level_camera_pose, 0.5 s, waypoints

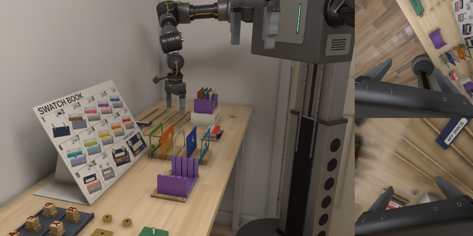R -9 388 1371, 1 100 0, -48 0 88, 110. L 166 54 746, 0 100 0, -44 0 90, 110. Base. Camera 494, 0 30 95, 100 0 0
R498597593501600500452500588110 L541514436500600500456500590110 B500500500

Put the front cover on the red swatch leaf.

R465603605500600501412500547110
